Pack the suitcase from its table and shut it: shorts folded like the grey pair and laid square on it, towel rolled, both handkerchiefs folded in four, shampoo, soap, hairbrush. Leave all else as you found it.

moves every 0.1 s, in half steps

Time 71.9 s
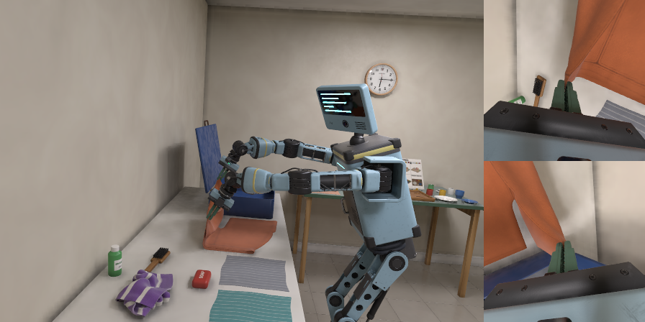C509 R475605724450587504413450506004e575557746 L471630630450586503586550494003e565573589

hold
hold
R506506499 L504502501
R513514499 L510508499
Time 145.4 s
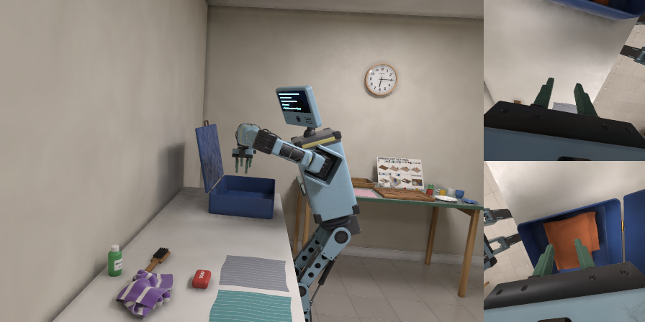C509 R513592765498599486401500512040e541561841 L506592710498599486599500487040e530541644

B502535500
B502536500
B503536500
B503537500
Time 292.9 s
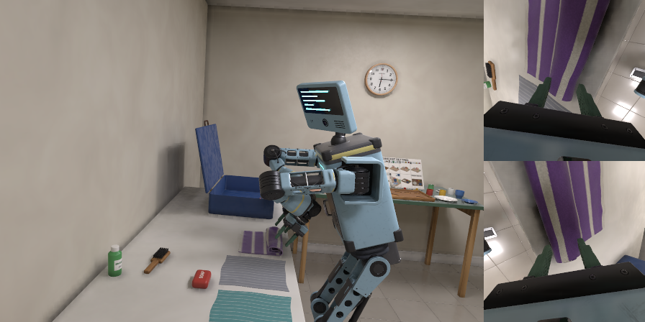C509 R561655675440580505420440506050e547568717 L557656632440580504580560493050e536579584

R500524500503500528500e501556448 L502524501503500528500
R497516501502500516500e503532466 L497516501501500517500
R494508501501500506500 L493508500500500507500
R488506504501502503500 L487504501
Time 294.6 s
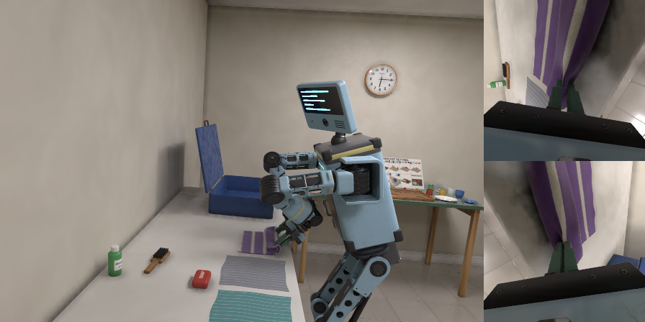C509 R556659676429571505430429506003e547574712 L552660632430571506570571494011e537583589

R500500500 L500500500500500500494
L500500500500500500495
L500500500500500500495
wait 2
R497498501499500490500 L498498499499500490500
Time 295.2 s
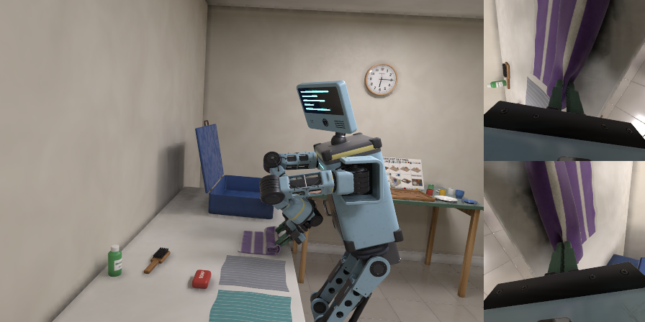C509 R556659676430571505430429506003e547574712 L552660632429571506570571494009e537583589

R494494501500500478500 L496494499498500477500
R493492500499500473500 L493492500499500473500
R493494500497500472500 L492492502499500473500
R492494502497500472500e508462556 L492494502498500470500
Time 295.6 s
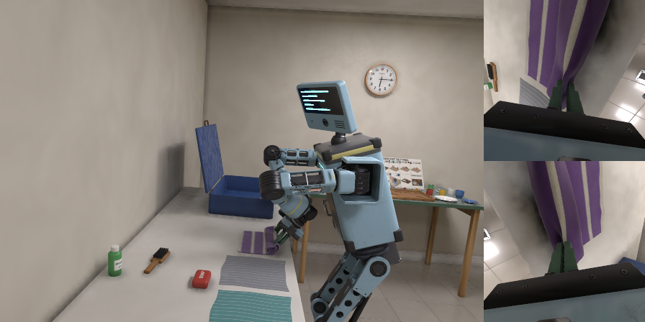C509 R555658676443582505418443506003e547565720 L551658632443582505582557493009e535576581

R489494502498500470500e513476567 L492494502497500469500
R489496502497500469500e516488569 L489496502498500470500
R489498502497500469500e517492564 L487498501500500468500
R486498503498500467500e515488549 L487498501498500467500
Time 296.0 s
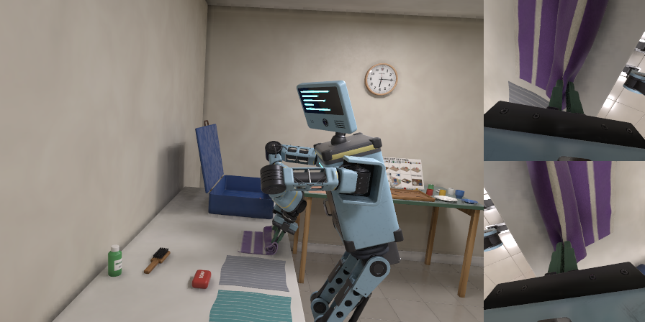C509 R553657676463593503407463507003e550562733 L549658632463593503592537492009e536568572

R484498502496500466500e515492542 L486498503499500466500
R483500503496500466500e514504536 L484502502498500463500
R481502504497500464500e511502527 L482500502498500463500
R479502503497500462500 L480500501497500462500
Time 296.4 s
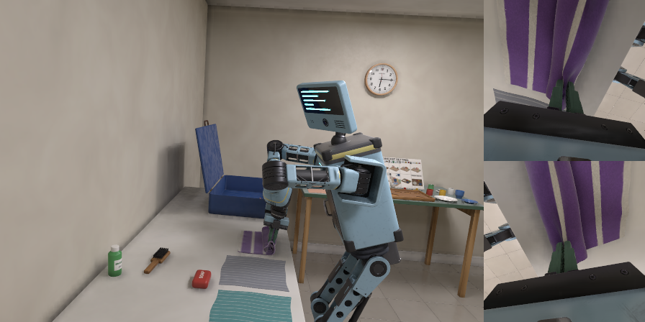C509 R549657677488599501401488508003e553561741 L545657633488599501599512492008e537564567

R477502502498500460500 L477500502497500462500
R476502503497500462500 L477500502498500460500
R478502504497500462500 L479500503498500460500
R481502504498500463500 L480502501497500462500
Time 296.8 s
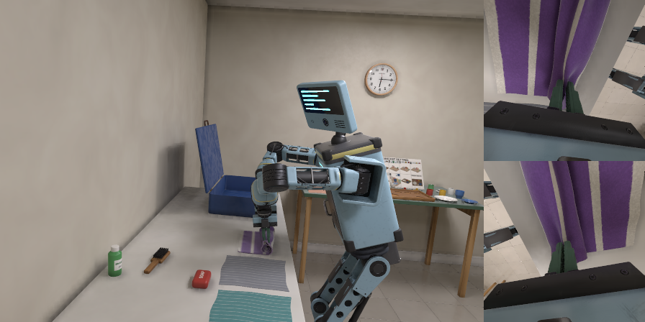C509 R544657677517599499402517508003e553564742 L540657633517598499598483492008e537567566

R481502504498500463500 L482502502497500464500
R481502504497500464500 L482502502497500464500e497530522
R482504502496500466500 L481504499497500464500e497532529
R483508503498500467500 L482506502499500466500
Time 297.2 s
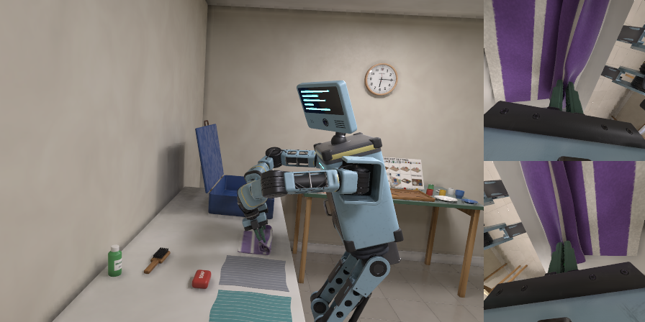C509 R540657677540592497409540508003e552572738 L536658634540592497591460493008e536574571

R483508503498500467500 L482508502498500467500
R483508503498500467500 L483510501497500469500
R482510502498500467500 L483510501497500469500
R484512502500500468500 L481510499497500469500
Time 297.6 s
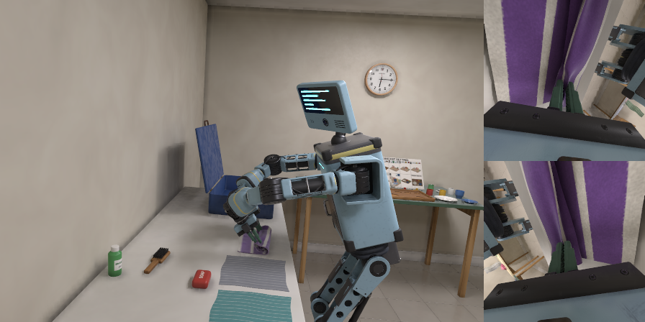C509 R535659678564577494423564506003e550582728 L531660634563577495577436494008e537584580

R486510503498500470500e495542432 L483510501497500469500
R490506501498500482500e498522453 L490506501498500482500
hold
hold
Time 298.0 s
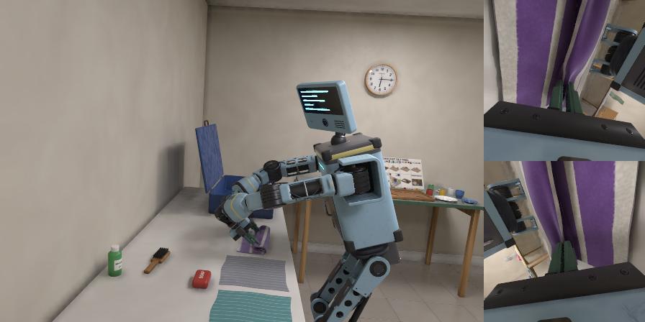C509 R533660678574567493434575505003e550588718 L529661635574567494567426495008e539590589

L501502498500500500500
L498502499
R499502502
hold
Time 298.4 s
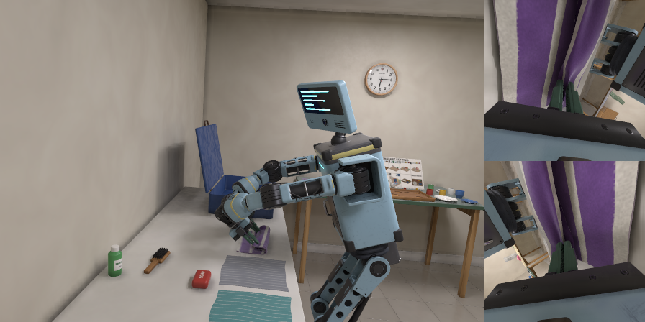C509 R533660678574567493433574505003e550588718 L529661635574567494567426495008e539590589

R502500501502500501540 L503500499500500500540
R507492500502498501540 L507492500500500500540
R512484501501498503540 L511482498501500503536
R508482498499500504529 L508480498499500504500
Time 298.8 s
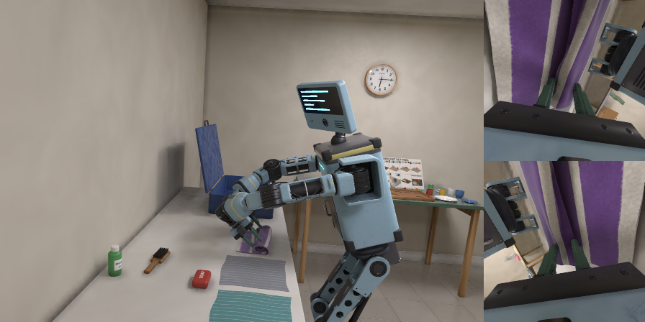C509 R535659678573568494432573505035e550585721 L530659634573568494568427495042e538589586

R498484499501500506500 L500486500501500506500
R491488499500500507500 L492490502500500507500e495480497
R486490500499500509500 L486490503500500507500
R482492502501500510500 L482492502501500510500
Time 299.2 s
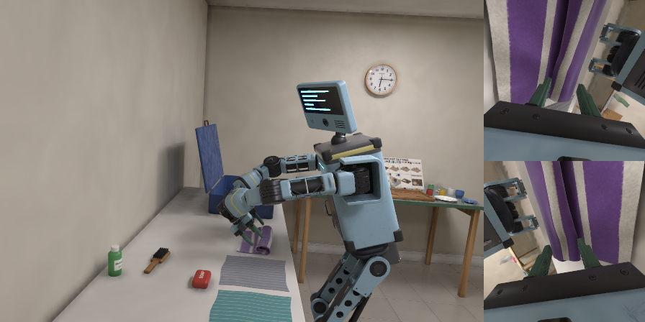C509 R533656678569572494428570505050e549582724 L529657634570572494571430495050e537585585

R478494504502500511500 L477494502501500513500
R477494502501500513500 L477494502501500513500
R480494501502500516500 L481494504502500516500
R482492502501500520500 L483492503503500521500
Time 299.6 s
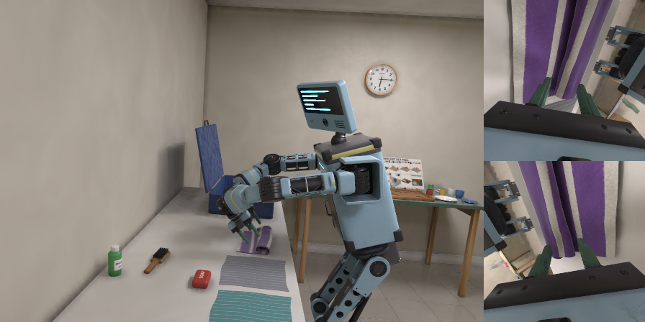C509 R529654678562578495422562506050e549578725 L525655635562578495578438494050e536581583

R484490502500500524500 L487490501502500526500
R488486499503500528500 L488488499501500527500
R492486502503500531500 L490486501500500532500e497454469
R497486501502500533500 L497486501502500533500e499450466
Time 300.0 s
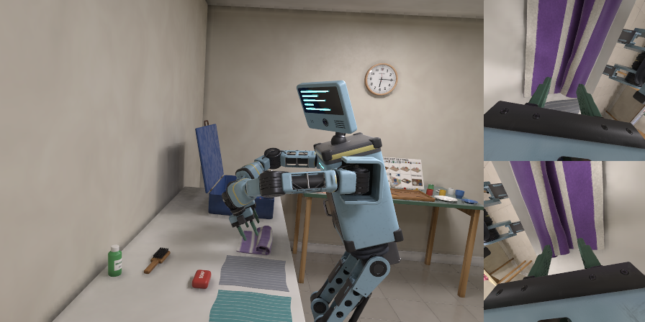C509 R526652679544590497411544507050e550570731 L522653635544590496589456493050e535573577

R506488499503500536500 L506488499504500534500e502454461
R518488498503500536500 L518490498503500536500e504454462
R532490495503500536500 L534492496503500536500e506450470
R541494496502500530500 L541492496502500530500e507460476
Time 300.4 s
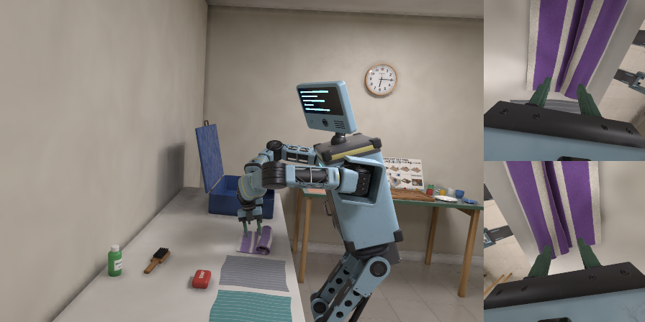C509 R530650678519598499402519508050e552560739 L526651635519598498598481492050e536563569

R544494496502500523500 L544492496502500523500e507468483
R547500495502500516500 L548500496502500516500
R548498493499500512500e504476501 L548500496502500511500
R552502494500500507500 L552504494500500507500
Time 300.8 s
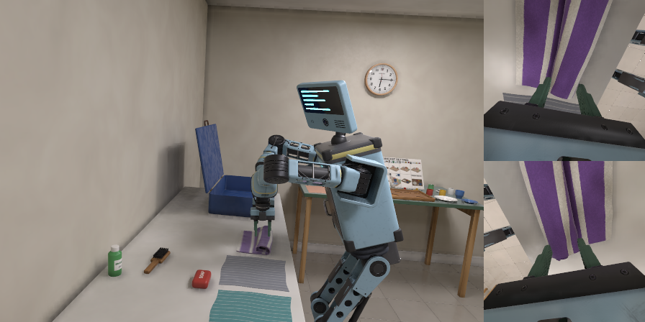C509 R540649677505600499400505508050e554553740 L536650634505600500600495492050e537557566

R555502493500500507500 L554504495500500507500
R555504493501500506500 L554504495500500507500
R549504495501500503500 L549504495
R542508495 L541506496499500502500e498498511
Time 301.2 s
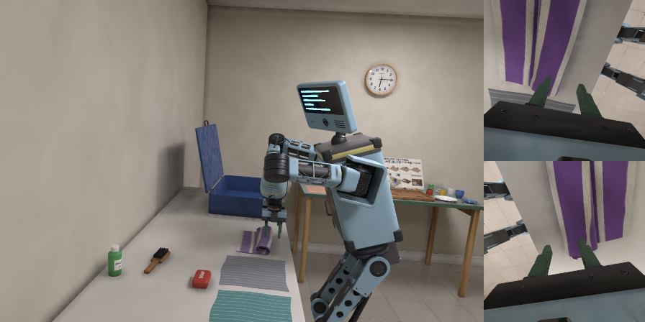C509 R552650676500600500400500508050e554551740 L548651633500600500600500492050e537557566

R536510497500500500500 L536510497e497502512
R530516498e493506488 L530518498e497510508
R526524498 L526524498
R521532497 L521532497
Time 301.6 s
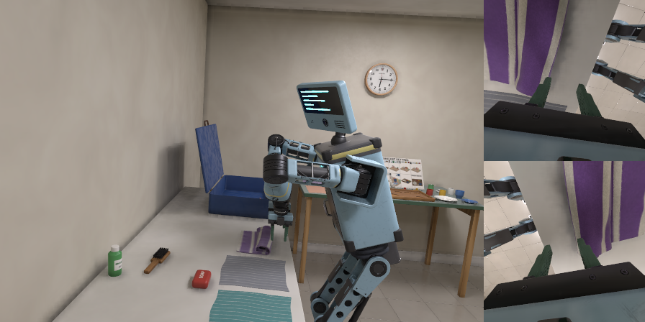C509 R558653676500600500400500508050e553553738 L554654632500600500600500492050e537559569

R518536498500500500500e494540498 L516536498
R508524498e496532502 L508524498
L503508499
R500500500
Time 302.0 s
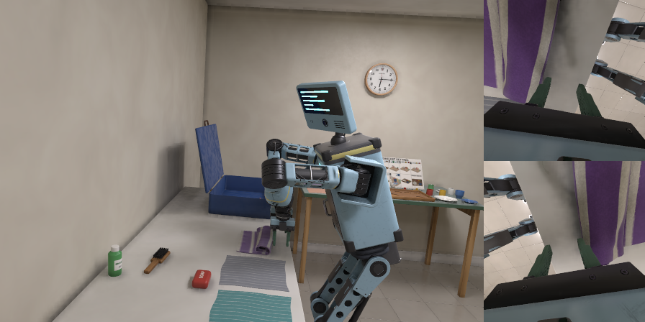C509 R561659675500600500400500508050e552559737 L557659632500600500600500492050e536563570

hold
hold
R492494502 L490494501
R482486502 L480488501
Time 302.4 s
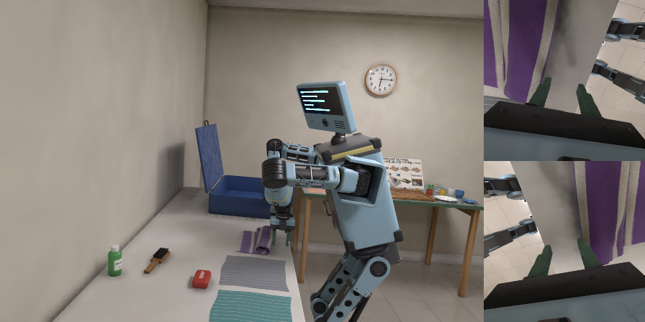C509 R560658675500600500400500508050e552559738 L556659632500600500600500492050e536562570

R474494502 L472496503
R472510503 L469510503
R471516504 L470514502
R472514503e502518508 L473512501
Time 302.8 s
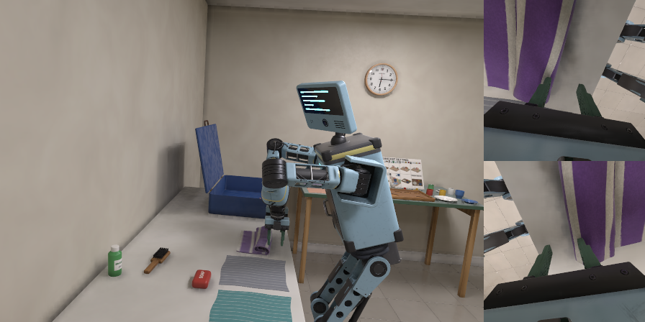C509 R554659676500600500400500508050e552559739 L550660632500600500600500492050e536563569

R474510502e503524509 L474508502
R475506505e504518512 L475506505
R472504505e503510507 L473504504
R469502503 L470502502
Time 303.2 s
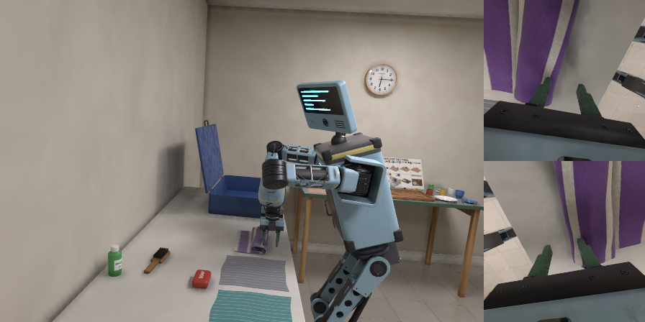C509 R548660677500600500400500508050e553563741 L544661633500600500600500492050e536563569

R469500503 L467500502
R469500503 L467502502
R466500504 L466500504e499496504
R464502503 L464500503e499496504
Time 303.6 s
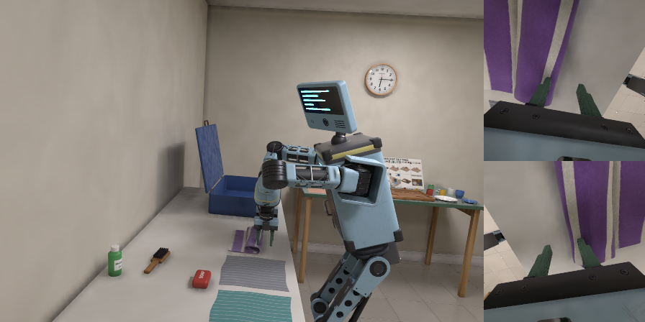C509 R541660677500600500400500508050e553563741 L537661634500600500600500492050e536563569

R463500504 L463500504e499500502
R463500504 L464500503e499504502
R474500502 L477500502e499502502
hold
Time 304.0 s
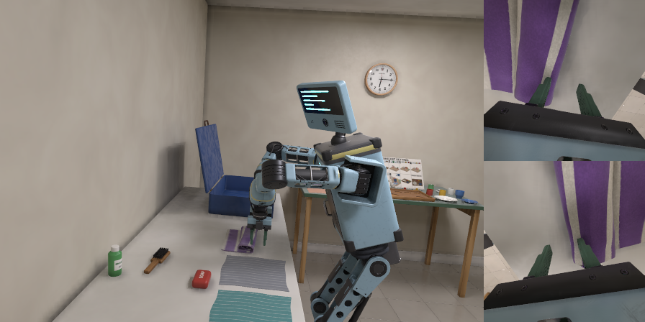C509 R534660678500600500400500508050e553564740 L530661634500600500600500492050e536563570

L500502500
hold
hold
hold
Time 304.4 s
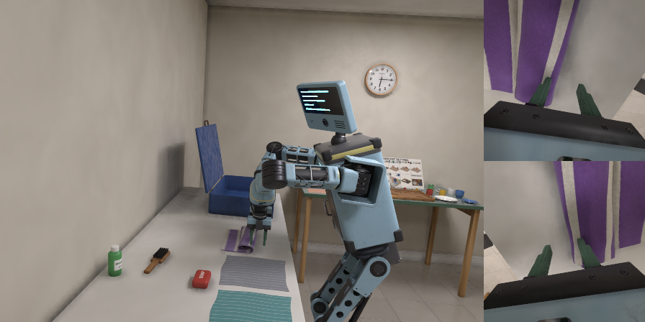C509 R534660678500600500400500508050e553564740 L530661634500600500600500492050e536564570

R504490501501500503510 L500488500501500503510
R507478500502500508500 L500478500502500508500
R506476499501500513500 L500476500502500511500
R503482499501500513500 L503482499501500513500
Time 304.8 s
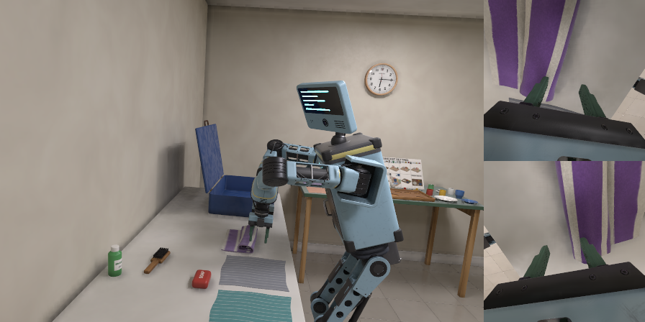C509 R536656678493600500401493508060e553560741 L530657634493600501599507492060e536561569

R498488499501500517500 L497488501501500517500
R496492499502500523500 L494494501502500523500
R492494502504500527500 L490494501501500527500
R489494502503500531500e497494491 L488494499500500532500e500490514
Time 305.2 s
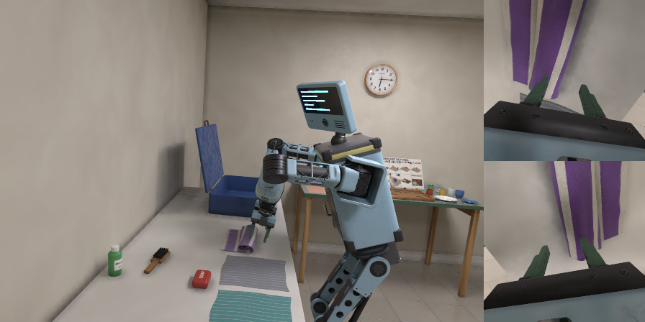C509 R534655678478598502403478508060e553559741 L529655634478598502597522492060e537558570

R487496501503500531500e495500489 L487498501502500533500e499496516
R487498501502500530500e495510489 L487500501503500531500e498508513
R489506502503500528500 L490504501503500528500e497532501
R490508501503500528500 L490506501501500527500e498546496
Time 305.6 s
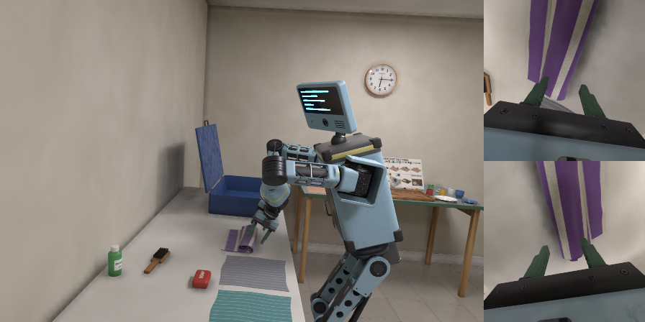C509 R531655678454589504412454507060e552560739 L526655635454589504588546492060e536560572

R491512499503500528500 L488512499501498527500e498548503
R493516500502500526500 L490516501501500527500e499550504
R492514502503500521500 L492516502502500523500e502548501
R489512502502500516500 L490514501502500516500e501538498
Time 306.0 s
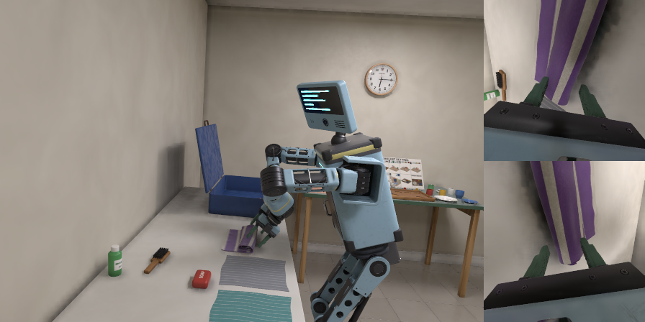C509 R529658678439579505421439506060e551566735 L524658635439579505579561494060e536571572

R487510501501500510500 L488510499501500510500e501522498
R487506501501500506500 L486506500
R484502502501500503500 L482502502501500503500
R484504502 L484504502
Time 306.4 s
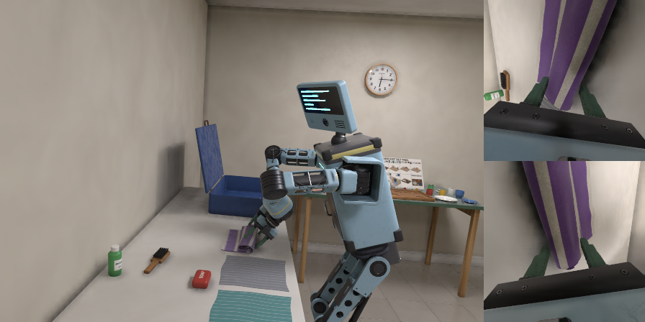C509 R526659679436577506423436506060e551569735 L521660635436577505576564494060e536574572

hold
R497500501
hold
hold
R497502501499500502460 L497502501500500500460
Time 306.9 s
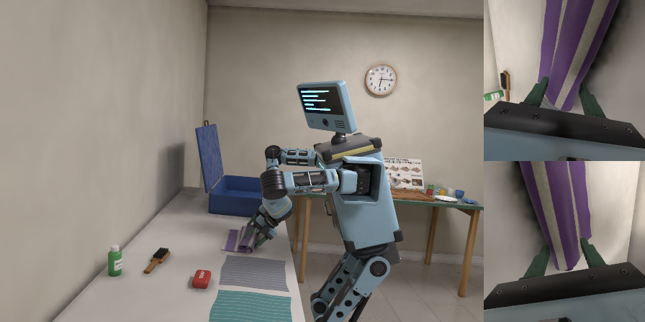C509 R525659679436577505424436506060e551569735 L520660635436577505576564494060e536574571

R494504501499500502460 L494504501500500500460
R494504501500500500460 L494506501500500500460
R494504501500500500460 L496504499500500500460
R494506501 L496504499
